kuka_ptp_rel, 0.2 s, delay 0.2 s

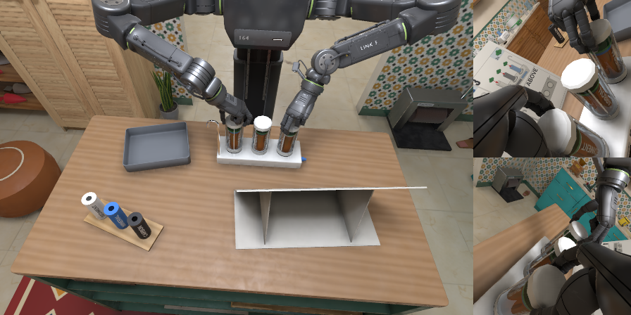R joints 103 46 -111 113 117 -45 -42, 430 -74 168, 1 -2 -100, -8 100 -2, 49, tips 14 10 105, 20 72 105, 5 71 105, -9 35 48, -18 35 43. L joints 116 48 -126 134 56 -46 66, 427 103 168, -2 1 -100, -83 56 2, 49, tips 9 -9 104, 21 -70 105, 5 -71 105, -8 -34 48, -18 -33 43. Torso joints 739. Base. Camera 1016 -37 775, -59 -3 -80, -7 100 2

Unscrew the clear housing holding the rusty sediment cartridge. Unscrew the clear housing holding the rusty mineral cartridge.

R: PTP_REL {A1 1.12, A2 -6.71, A3 -2.11, A4 -6.92, A5 3.65, A6 -11.15, A7 -17.48}
R: GRIP(34.7)
R: SET_thumb({thumb_x -1.0, thumb_y -0.3, thumb_z 0.0})
R: SET_ring({ring_x 0.2, ring_y 0.8, ring_z -0.9})
L: PTP_REL {A1 4.44, A2 -9.86, A3 -3.27, A4 -3.25, A5 9.74, A6 -6.41, A7 20.84}
L: GRIP(34.7)
L: SET_ring({ring_x -0.3, ring_y -1.3, ring_z -1.3})
L: SET_little({little_x -0.3, little_y -0.9, little_z 0.2})
